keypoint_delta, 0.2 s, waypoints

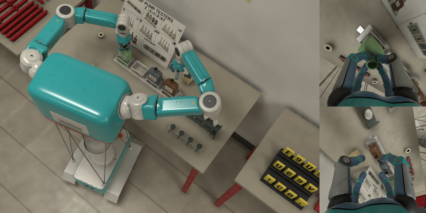R 168 1516 901, 0 100 1, -92 -1 40, 50, tips 0 -32 123, 32 0 123, 0 32 123, -32 0 123. L -130 1649 1141, -1 100 -2, 61 3 80, 21, tips 0 15 123, 16 0 122, 0 -20 122, -18 0 123. Base. Camera 1796, 4 91 42, 100 -4 0

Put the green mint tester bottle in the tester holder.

R503503504491500502507501496t500506499i494500498m500493498r506500498 L500501500491501488509501512t500493497i489498495m498513494r513498494 B500500500
